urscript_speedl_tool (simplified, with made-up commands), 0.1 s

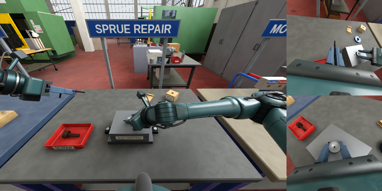R -58 343 308, -60 64 48, 62 -1 78, 35. L -305 204 325, 40 63 67, 90 -14 -40, 4. Base. Head 0 34. Camera 445, 0 57 82, 100 0 0

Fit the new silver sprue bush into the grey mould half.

right: speedl(in_tool([0.000, 0.000, 0.000, 0.00, 0.00, 0.00]), a=5)
right: rq_move(255)
left: speedl(in_tool([0.000, 0.000, 0.000, 0.00, 0.00, 0.00]), a=5)
left: rq_move(255)
set_base([0.000, 0.000, 0.00])
set_head([0.00, 0.00])
